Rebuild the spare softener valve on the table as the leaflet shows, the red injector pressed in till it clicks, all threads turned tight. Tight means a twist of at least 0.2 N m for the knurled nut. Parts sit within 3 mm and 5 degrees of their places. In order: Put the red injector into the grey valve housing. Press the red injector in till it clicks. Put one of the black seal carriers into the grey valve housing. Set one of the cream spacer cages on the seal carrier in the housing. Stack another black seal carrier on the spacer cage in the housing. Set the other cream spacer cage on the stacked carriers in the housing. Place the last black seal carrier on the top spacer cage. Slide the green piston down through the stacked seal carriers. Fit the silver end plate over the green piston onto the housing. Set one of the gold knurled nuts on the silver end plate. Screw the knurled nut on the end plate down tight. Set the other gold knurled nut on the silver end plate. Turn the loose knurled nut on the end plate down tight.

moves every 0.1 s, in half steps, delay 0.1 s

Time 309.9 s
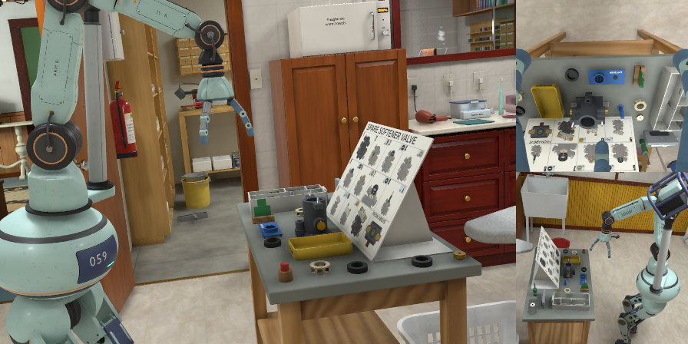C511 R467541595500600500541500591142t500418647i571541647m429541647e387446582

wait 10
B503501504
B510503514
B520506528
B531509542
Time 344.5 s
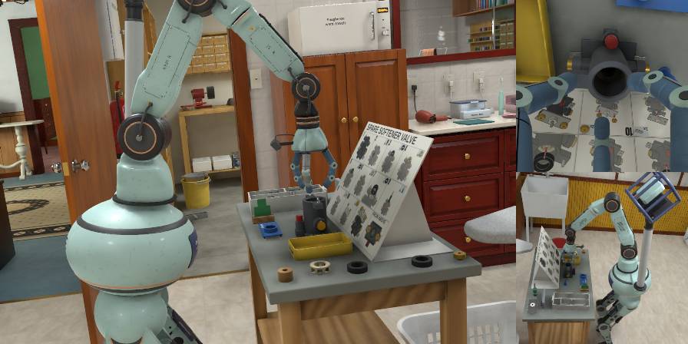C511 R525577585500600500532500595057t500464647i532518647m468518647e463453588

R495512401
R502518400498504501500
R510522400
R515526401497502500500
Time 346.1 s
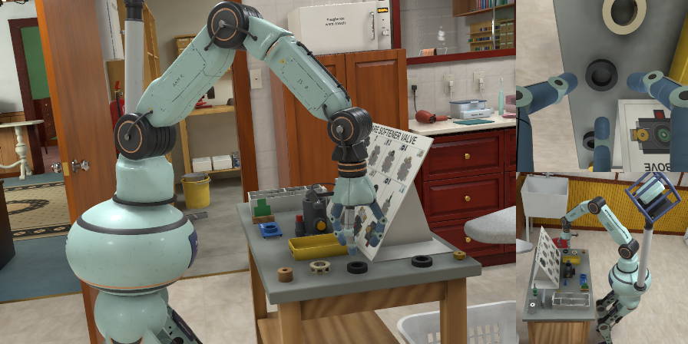C511 R541596521500600500538500593057t500464647i532518647m468518647e486477556

R500500500
hold
hold
R500516500
R500532497
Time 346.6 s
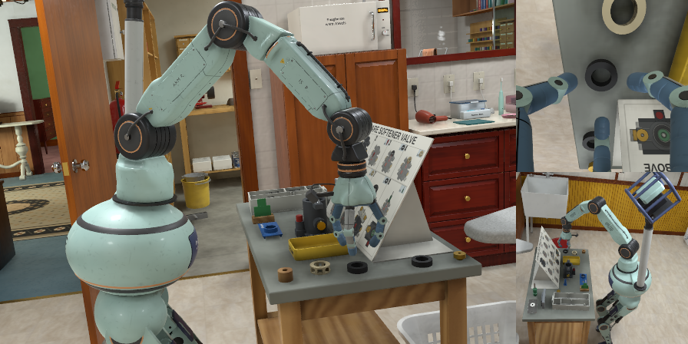C511 R541597521501600500538500593057t500464647i532518647m468518647e486477557

R500538497
R500532500
R500528500
R500522500
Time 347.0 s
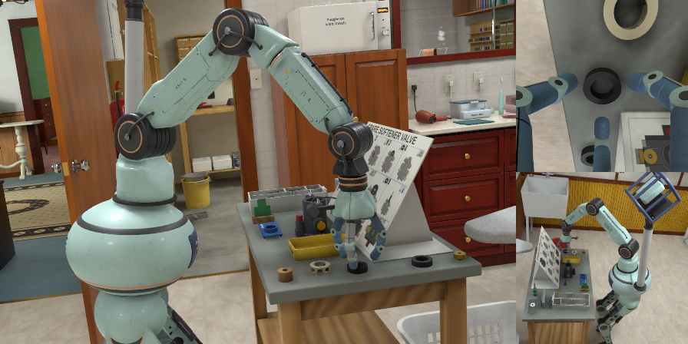C511 R541604521500600500538500593057t500464647i532518647m468518647e489481555

R500512500
R500504500
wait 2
Rt500506500i495497500m504497500
hold
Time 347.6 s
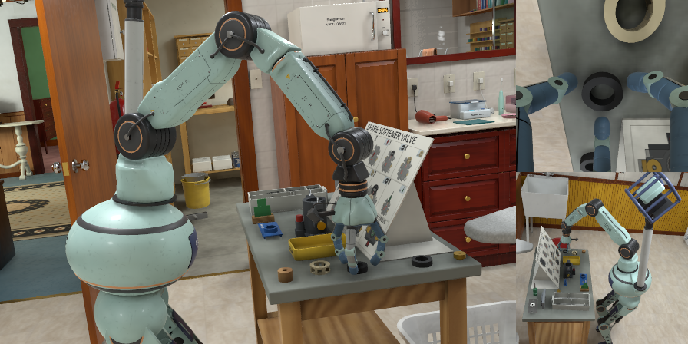C511 R541607520500600500538500593057t500464647i532518647m468518647e490483554

Rt500506500i495497500m504498500
Rt500506500i495497500m504498500
Rt500506500i495497500m504498500
Rt500506500i495497500m504498500
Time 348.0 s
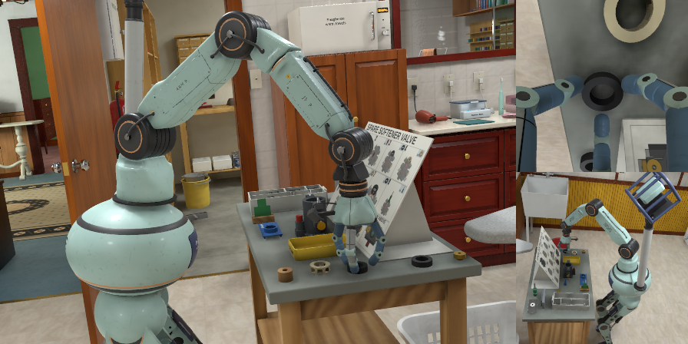C511 R541607520500600500538500593045t500471647i526515647m472516647e490483554

Ri498499500m504498500
Rt500505498i494496498m505497498
Rt500507497i492495496m508495497
hold
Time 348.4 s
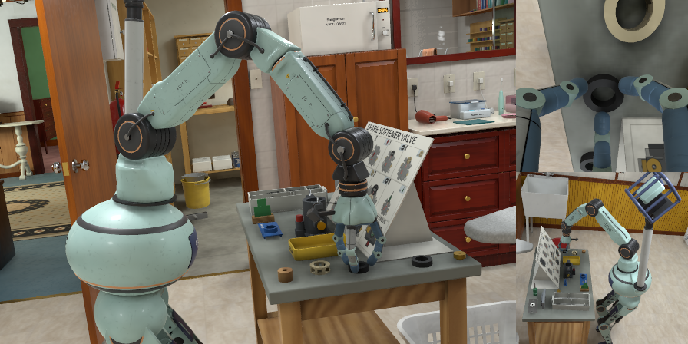C511 R541606520501600500538500593038t500475647i524514647m475515647e490483554

R500498500t500505498m506496498
R500492500t500504499i494497499m505497499
R498478504t500503499i493497498m506497498
R496462511t500505498i492496497m507496497
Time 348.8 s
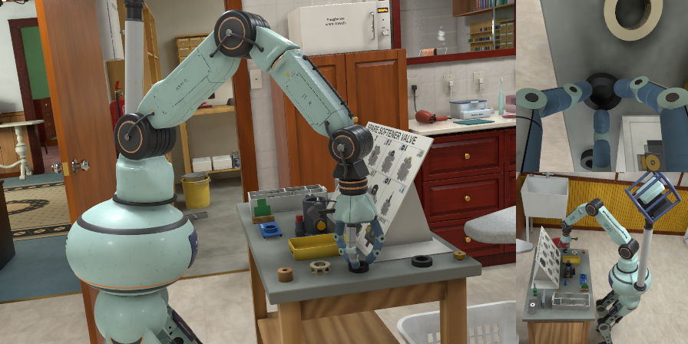C511 R541605520501600500538500593029t500480645i520511645m478512646e489482555

R494448532m508496497
R489438558t500506497i490495496m509495496
R486434581t500507497i489494495m511495495
R483440590t500508497i488494495m512494495
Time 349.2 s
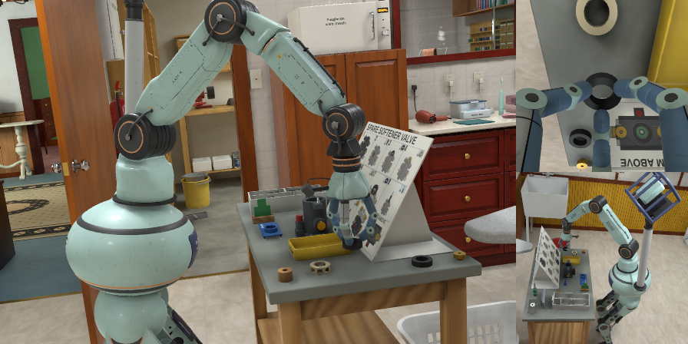C511 R539593530501600500538500593029t500480645i520511646m478512646e484474561

R481448594t500509496i487493494m513493494
R481452597t500510496i486493493m514493494
R480456600501502502500t500511495i485492492m515492493
R480460600i484491492
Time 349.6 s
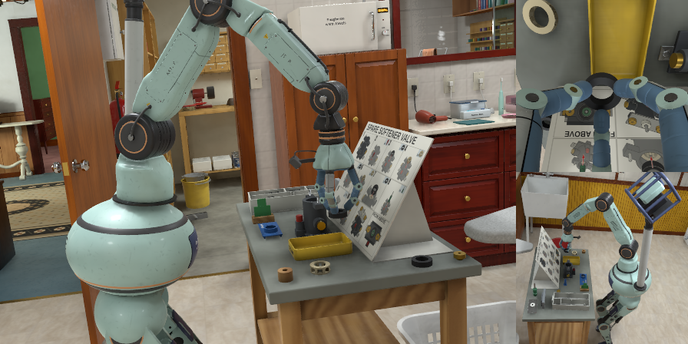C511 R534581551501600499538500592029t500480645i520511646m478512646e475462573

R480464600501500502500t500512494i483491491m517491492
R481468604t500513494i482490490m518490491
R481478604t500514493i481490489m519490490
R480490600t500515493i480489489m520489490
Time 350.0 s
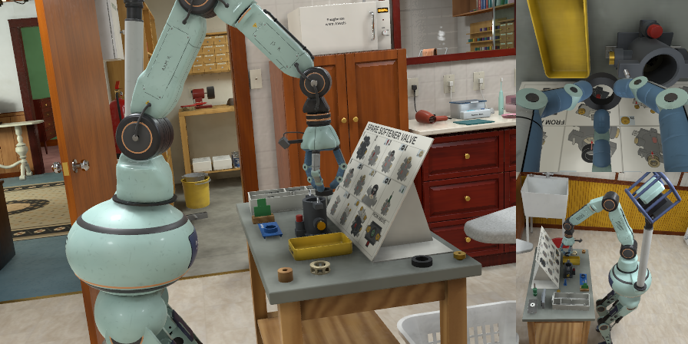C511 R530574573500600499539500592029t500480645i520511646m478512646e466455584

R483504580t500516492i479488488m521488489
R490518553
R496526528
R498524511
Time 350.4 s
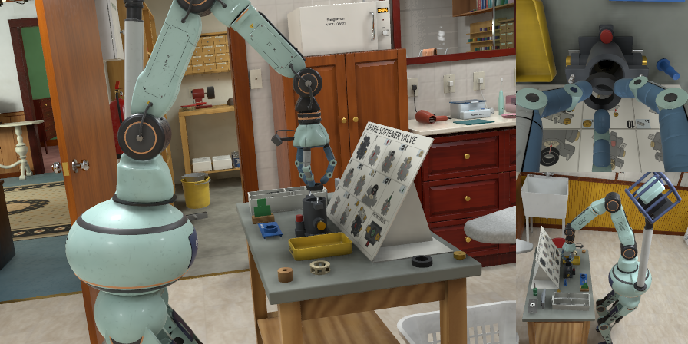C511 R526576589500600499539500592029t500480645i520511646m478512646e463453589

R498516504
hold
hold
hold
R497510500
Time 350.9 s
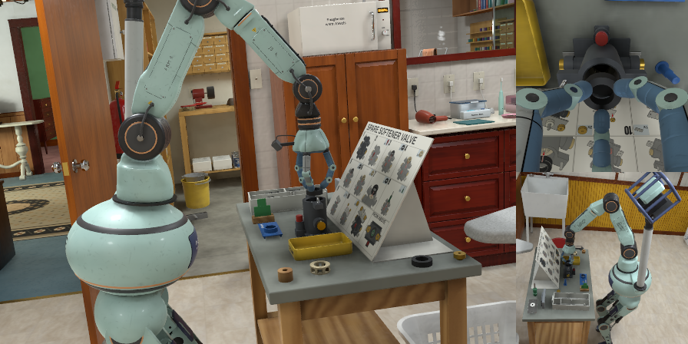C511 R526579590500600500538500592029t500480645i520511646m478512646e465454590

R496520498
R497522500
R500516500
R500512500
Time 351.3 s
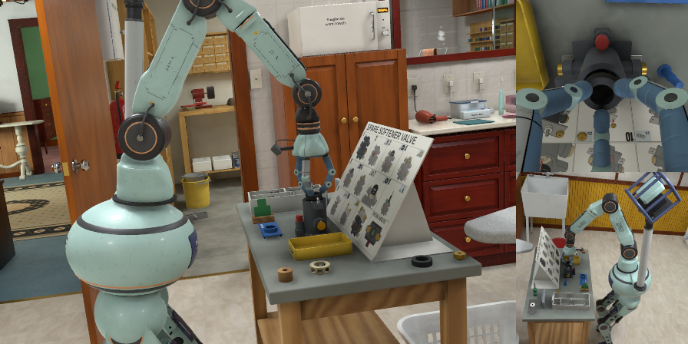C511 R525582589500600500538500592029t500480645i520511646m478512646e467455590

R500512500
R500510500
hold
hold
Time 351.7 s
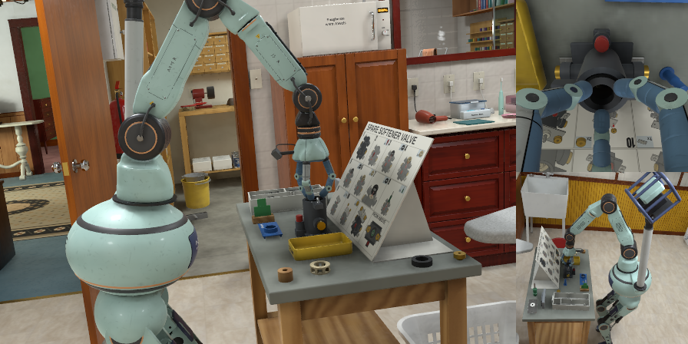C511 R525584589500600500538500592029t500480645i520511646m479512646e469456590

hold
Rt500513493i481490489m519489490
Rt500502498i492496496m508496496
Rt500488501i507505500m495503500
Rt500484502i512508501m490506501
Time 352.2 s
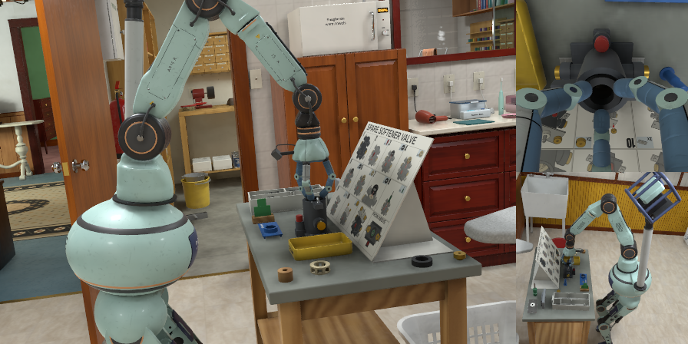C511 R525584590500600500538500592029t500479645i520510646m479512646e469456590

Rt500484501i514509501m488508501
Rt500492501i508505501m492505501
Rm497502500
hold
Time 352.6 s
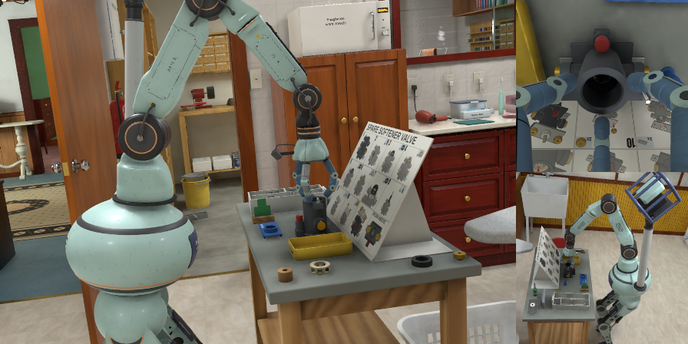C511 R525584589500600500538500592058t500463647i532518647m468518646e469456590

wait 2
R500492500
R500482500
R499472496
R498466484500498500500
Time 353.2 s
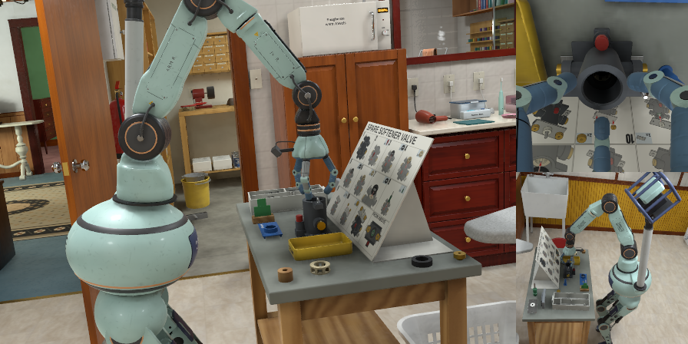C511 R525582589500600500538500592058t500463647i532519647m468518646e467455590

R498470461
R495484431498496501500
R494498406498494501500
R492512396500494500500
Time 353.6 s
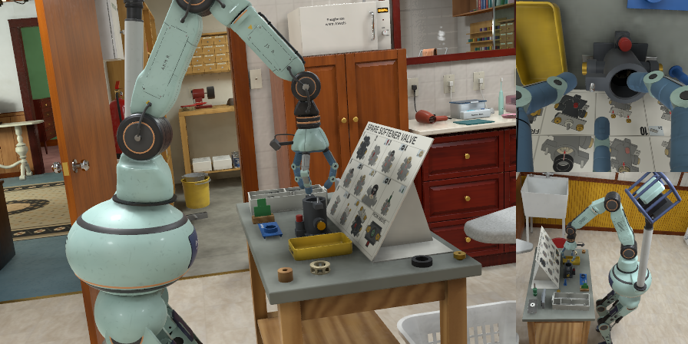C511 R525577578500600500536500593058t500463647i532519647m468518646e463453587

R490520394500494500500
R492526393500494500500
R492530396497494500500
R492532396497494500500
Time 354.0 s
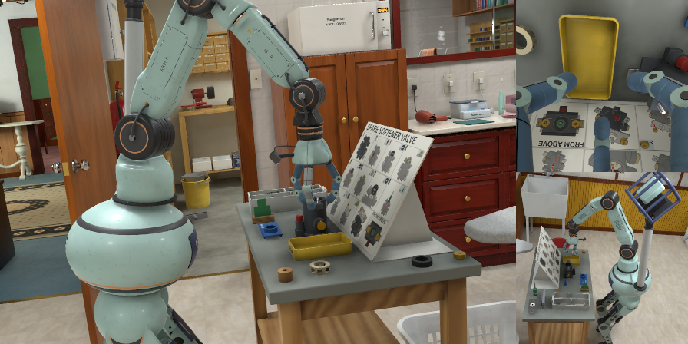C511 R523581555500600501532499595058t500463647i532519647m468518646e467456578

R491536399498494501500
R493540398500494500500
R494542409499494498500
R494540426497496500500
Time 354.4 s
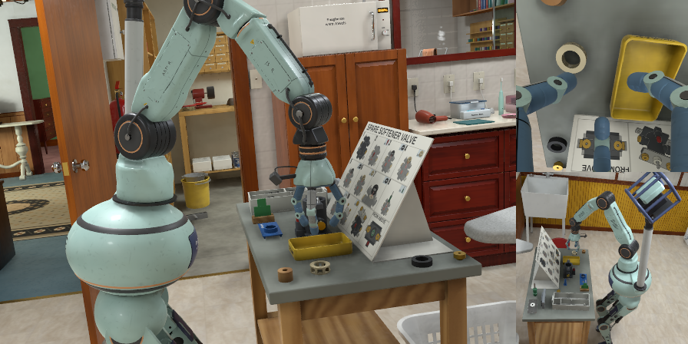C511 R522589533500600501527499596058t500463647i532519647m468518646e473462567

R495532454497498500500
R499522478
R500514493
hold
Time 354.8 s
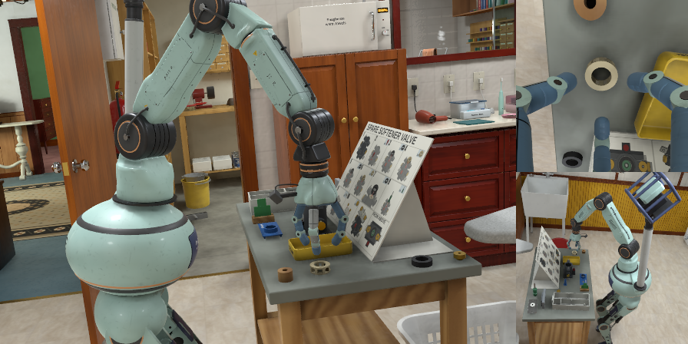C511 R521596524500600500526500597058t500463647i532519647m468518646e477467559

R500500500500498500500
hold
hold
R498516501500502500500
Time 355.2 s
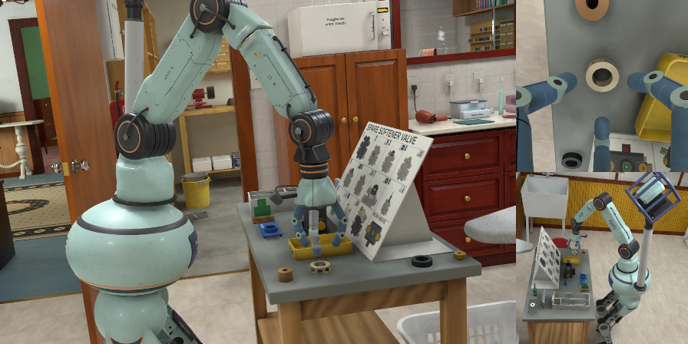C511 R521596524500600500525500597058t500463647i532519647m468518646e477468559

R498530501
R498534501
R500532500
R498526501
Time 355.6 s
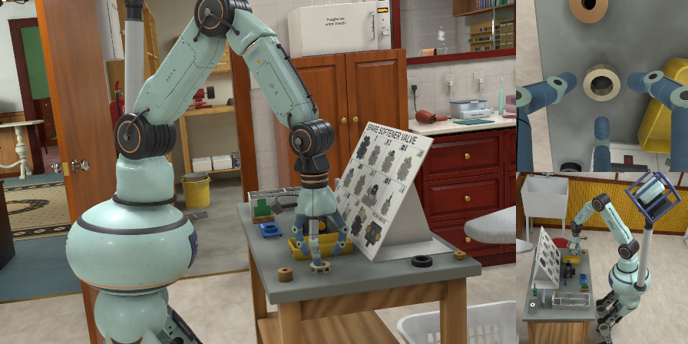C511 R521602524500600500526500597058t500463647i532519647m468518646e479470557

R500520500
R500512500
hold
hold
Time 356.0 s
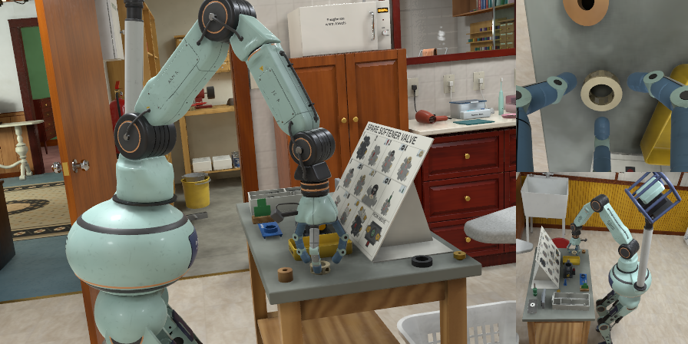C511 R521606524500600500526500597058t500463647i532519647m468518646e481473556

hold
Rt500506499i496497500m504498500
hold
Rt500506500i496498500m504498500
Rt500504500i496498500m504498500
Rt500504500i496498500m504498500
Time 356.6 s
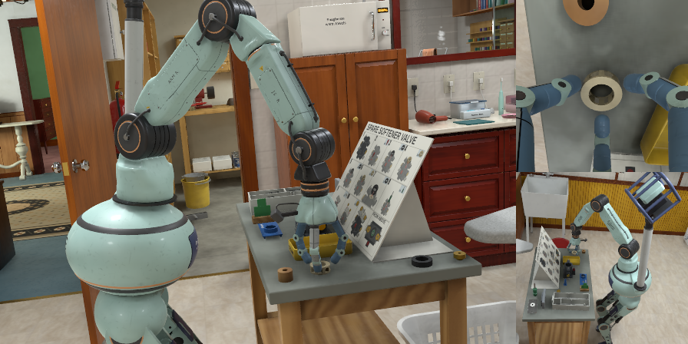C511 R521606524500600500526500597049t500469646i529516647m472517646e481473556

Rt500505500i496498500m504498500
Rt500505500i496498500m504498500
Rt500505500i496498500m504498500
Rt500503499i496498499m503498499
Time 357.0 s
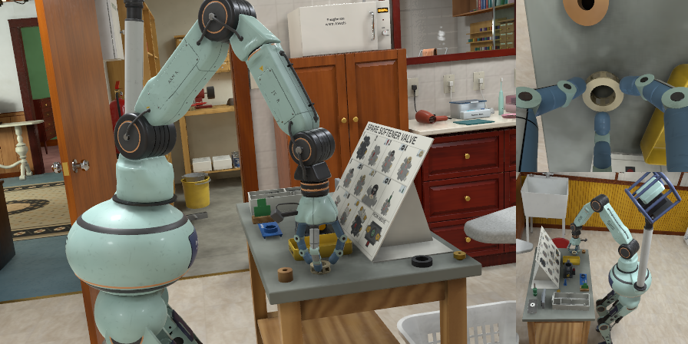C511 R521606524500600500526500597040t500474647i525514647m476515646e481473556

Rt500505498i493495497m507496497
R500498500t500506498i491494497m508495497
R500490500i492495497
R500480503t500504499
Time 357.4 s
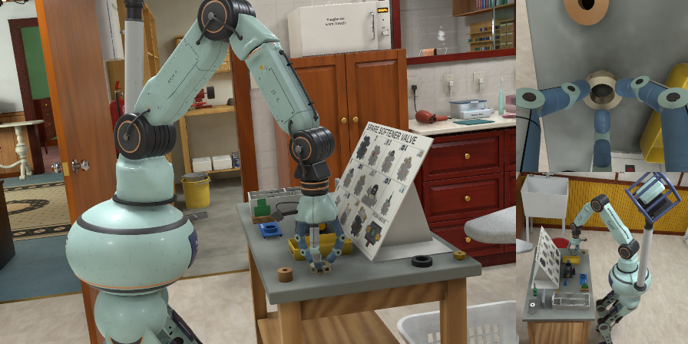C511 R521605524500600500526500597030t500478646i520511645m480512645e481473556

R500464507t500505498i494497498m506497498
R502450526500502500500i493496497m507496497
R505438554t500507498i492495497m508495497
R507436575500502500500t500507497i491495496m509495496
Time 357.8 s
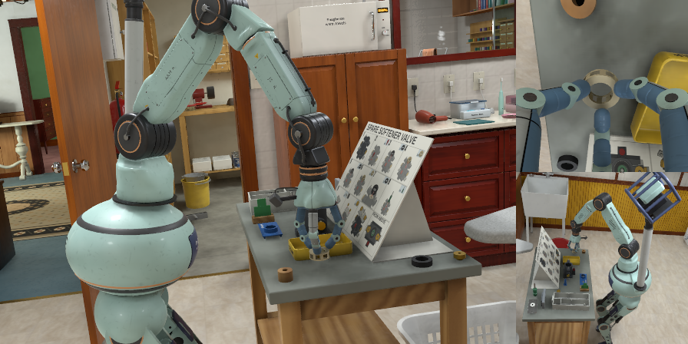C511 R521596528500600500526500596029t500478646i519511645m480512645e478468560

R507438585500504500500t500508497i490494496m510494496
R508446590501504502500t500509496i489494495m511494495
R510450593501504502500t500510495i488493494m512493494
R510454596501504502500t500511495i487492493m513492493
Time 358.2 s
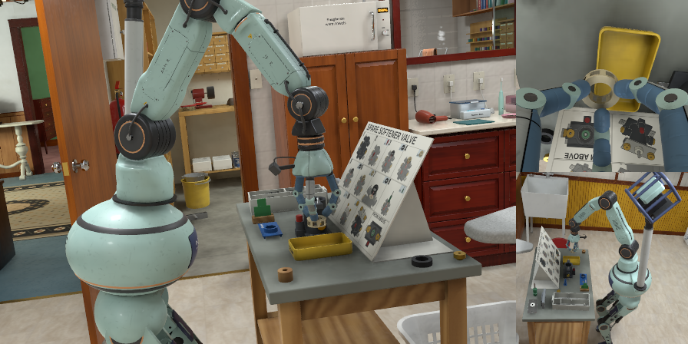C511 R523583547500600499529500596029t500478646i519511646m480511645e470459572

R508458597t500512495i486491493m514492493
R508464597502504499500i485491492m515491492
R509468601t500513494i484490491m517491491
R510476600503504500500t500514494i483490491m518490491
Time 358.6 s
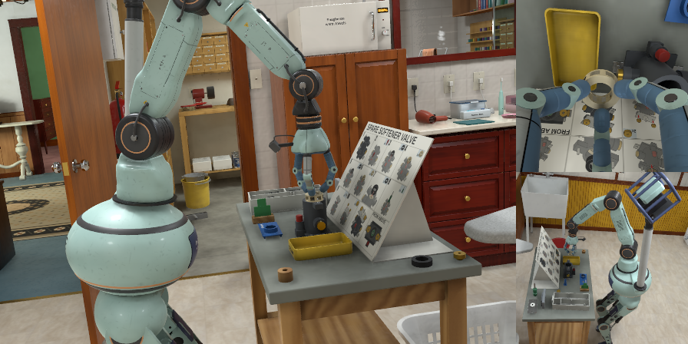C511 R524574568501600499532501595029t500478646i519511646m480511645e463453582

R510490596t500515493i482489490m519489490
R508504577501502502500t500516492i481489489m519489489
R505518549t500517492i480488488m520488488
R502524526
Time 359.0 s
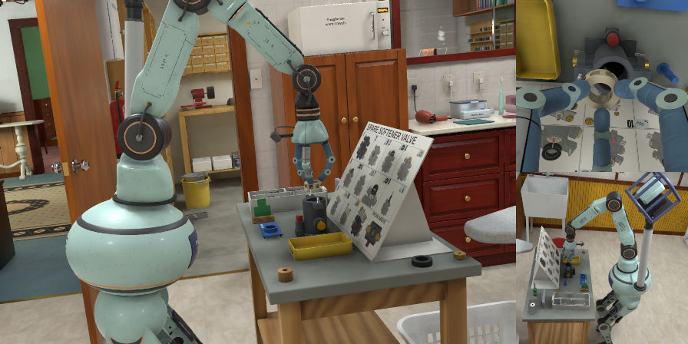C511 R525573587500600499534501594029t500478646i519511646m480511646e461452589

R501524512502500499500
R501516504
R500506500
hold
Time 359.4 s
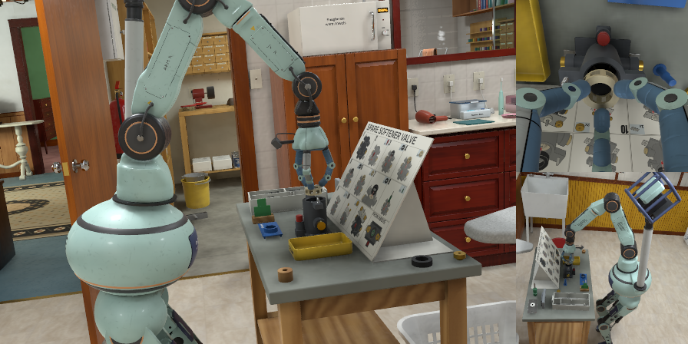C511 R526577590500600500534500594029t500478646i519511646m480511646e464454590

hold
hold
R501514502
R500524503
R500524503
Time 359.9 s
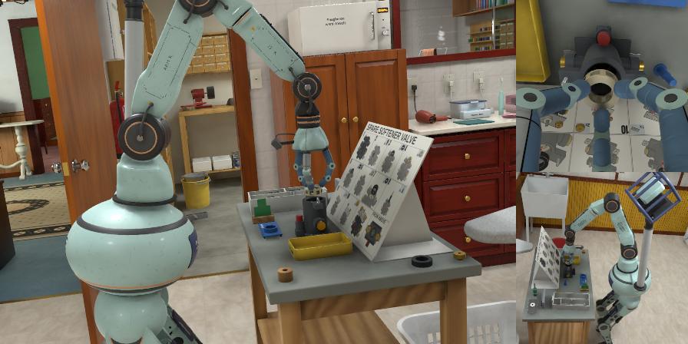C511 R526578590500600500534500594029t500478646i519511646m480511646e465454590

R501518502
R500516500
R500514500
hold
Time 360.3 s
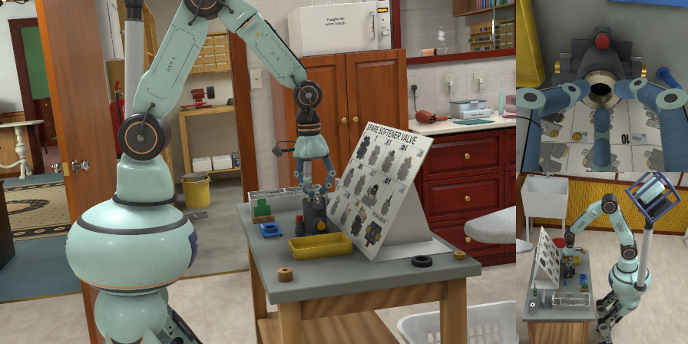C511 R526583590500600500534500594029t500478646i519511646m480511646e468456590

R500502500
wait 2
Rm521488488
Rt500510495i487492493m514492493
Rt500497499i500500498m501500498
Rt500488501i510505501m491505501
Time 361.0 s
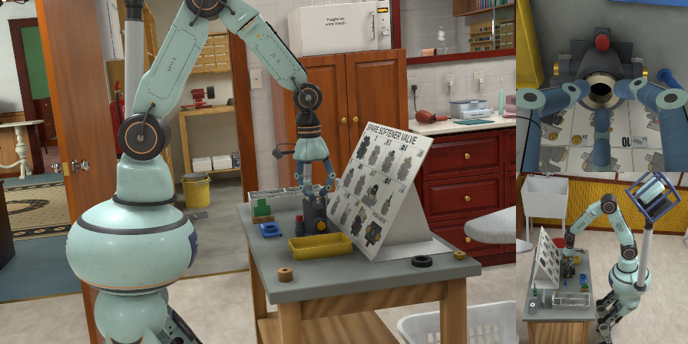C511 R526584590500600500534500594029t500478646i519511646m480511646e469456590

Rt500486501i512507501m489507501
hold
Rt500496501i505503501m495503501
hold
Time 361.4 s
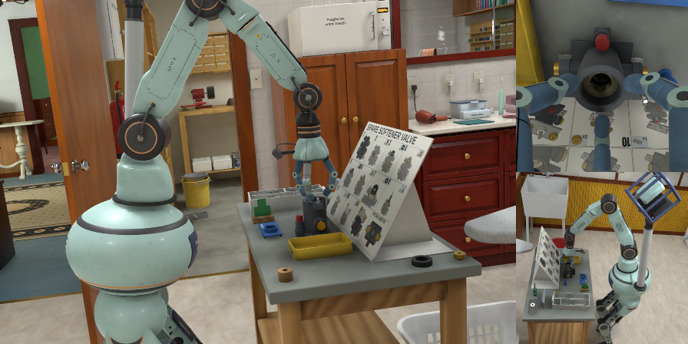C511 R526584590500600500534500594053t500464646i530517646m470517646e468456590

Rt500501500
hold
R500498500
R500490500
R502478499
R503470490500498500500
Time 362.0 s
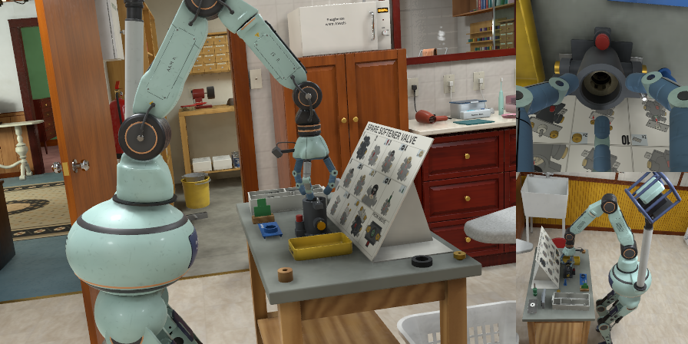C511 R526582590500600500534500594054t500465647i530518647m469518647e468456590

R504468479500494500500
R512472453501488502500
R520482430501484502500
R524492412502482499500
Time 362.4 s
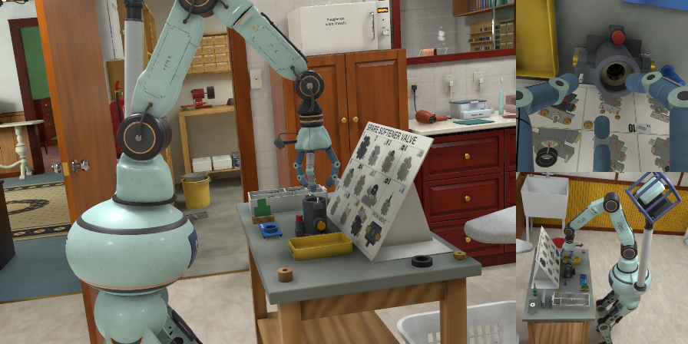C511 R528576583500600501528499596054t500465647i530518647m469518647e465454588

R525500403502478499500
R526504402500476500500
R528508401500476500500
R528510404502474499500
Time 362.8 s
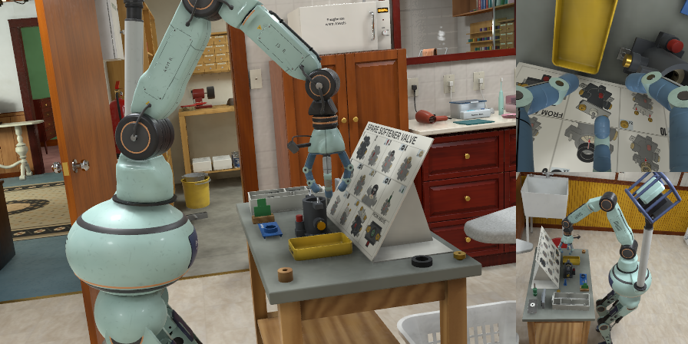C511 R534576562500600502511498599054t500465647i530518647m469518647e469457580

R528510404502474499500
R530512404502474499500
R533514405502474499500
R536518408500474497500
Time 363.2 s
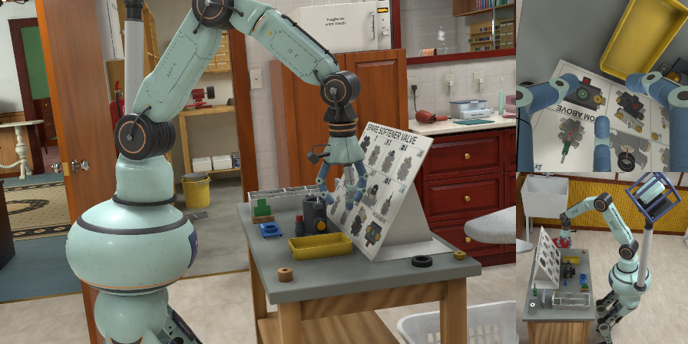C511 R541578541499600504491496600054t500465647i530518647m469518647e477464570

R538520408500474497500
R546522412502474499500
R552526420502474499500
R560530437500476497500
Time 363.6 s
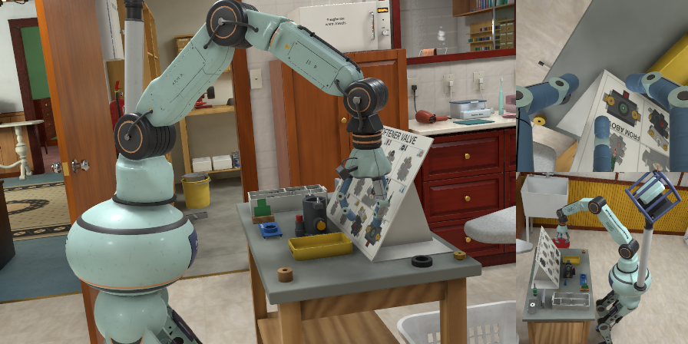C511 R550583521499600506471494596054t500465647i530518647m469518647e485476558

R566534455500478497500
R571538481500480497500
R573540507500482497500
R565538526500484497500
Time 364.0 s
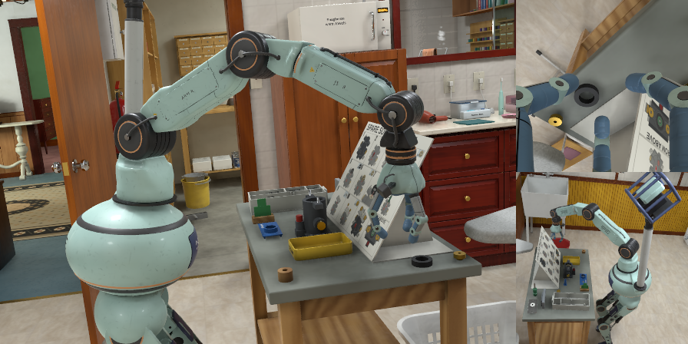C511 R565590513499600507456493589054t500465647i530518647m469518647e495494550

R553532537500486497500
R537522532499490498500
R524514525499494498500
R511508512
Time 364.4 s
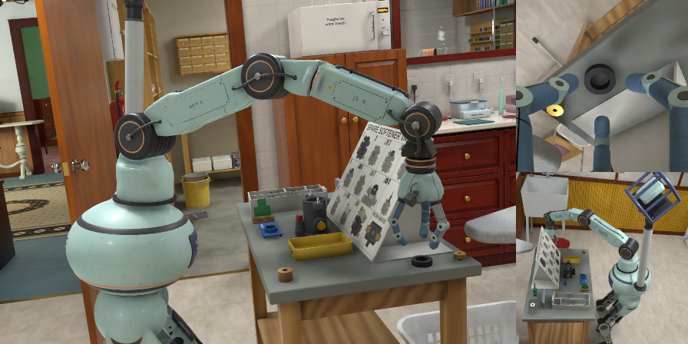C511 R575596520499600507447494585054t500465647i530518647m469518647e502506552

hold
R500500500
hold
hold
R500514503t500502499i497498499m503498499
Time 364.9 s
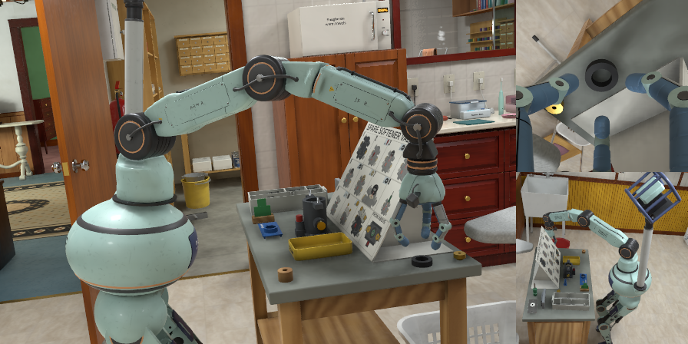C511 R576597521499600507447494585054t500465647i530518647m469518647e502507553

R500530503502498499500t500507498i491495497m509495497
R500536503t500503500i496498499m504498499
R500532500t500506499i492495498m508496498
R500526500t500497502i504502502m496502502
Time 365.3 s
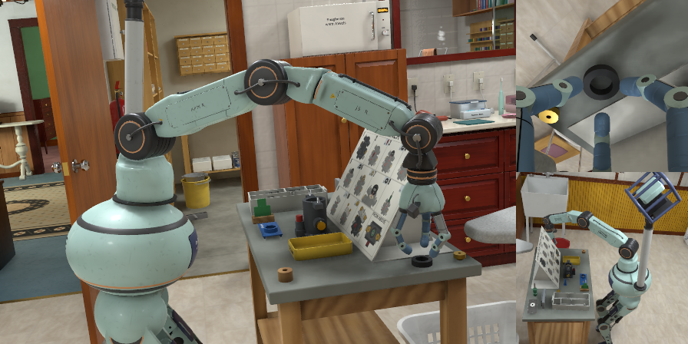C511 R576603522500600508446493584043t500470646i525515645m475515645e503510552

R500520500t500497501
R500512500
R500504500
hold
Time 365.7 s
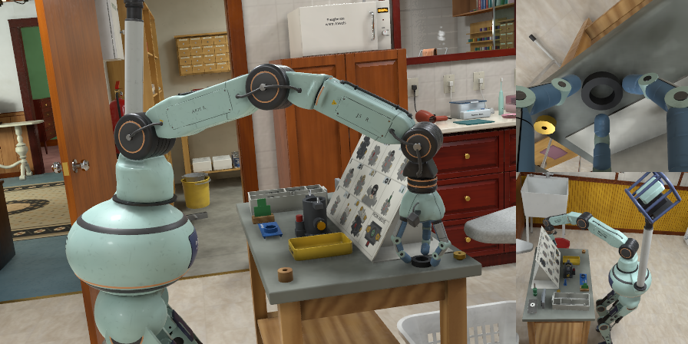C511 R576607522500600508446494584049t500467647i528516647m472516647e504512552

hold
R500500500t500505500i495497500m505497500
hold
Rt500505500i495497500m505497500
Rt500505500i495497500m505497500
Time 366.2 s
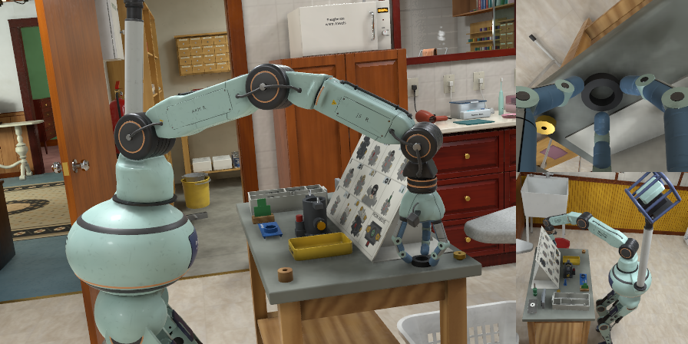C511 R576607522500600508446494584042t500471647i525514647m475514647e504512552

Rt500503499i495497498m505497498
Rt500511496i486492494m514492494
Rt500517492i478487488m522487488
Rt500515494i482490491m516491492
Rt500509496
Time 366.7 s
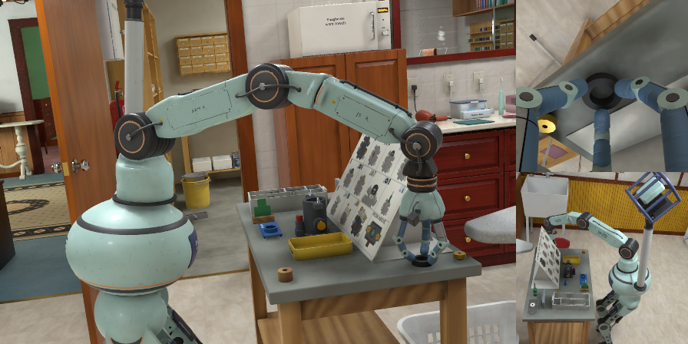C511 R576606522500600507446494584029t500478645i519511645m480511646e504512552

R500498500t500510496i484491492m516491492
R499490498i483490491m517490491
R495478486t500512495m518490490
R487468470t500513494i482490490m519489489
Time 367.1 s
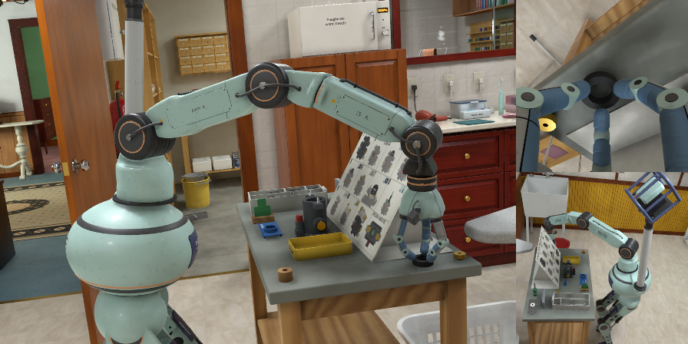C511 R576605522500600507446494584029t500477645i519511645m480511645e503511552

R466458455498500501500t500514493i481489489m520489489
R447450453
R431444475
R424442505498500501500
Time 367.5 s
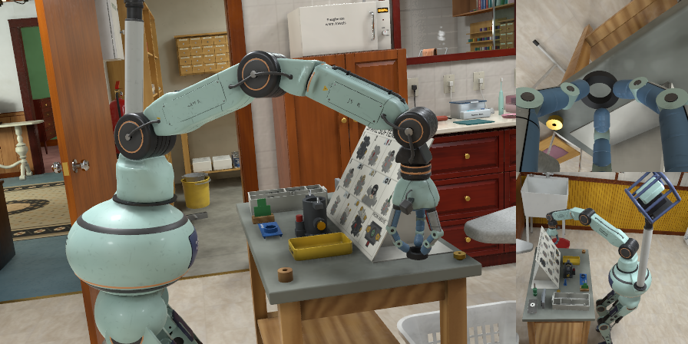C511 R569596513500600507446494584029t500477645i519511645m480511645e499503549

R427442536
R431448557498500501500
R439454571498500501500
R445458579498500501500
